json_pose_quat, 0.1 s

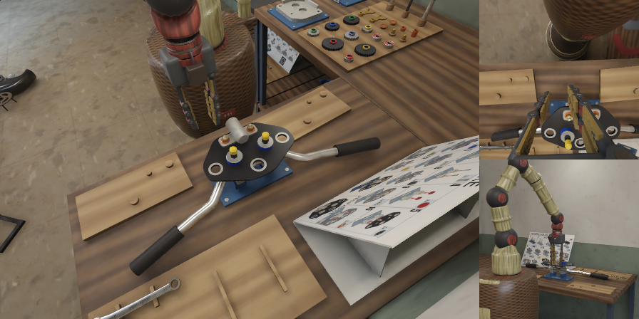R 373 -117 997, 0 0 -100, -4 100 0, 39. Camera 807 -197 1422, -54 20 -82, 43 90 -7
{"arm": {"position": [0.373, -0.117, 0.997], "rotation": [0.001, 0.021, -1.000, 0.000], "gripper": 0.039}}

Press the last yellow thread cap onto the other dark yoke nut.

{"arm": {"position": [0.379, -0.108, 1.035], "gripper": 0.079}}
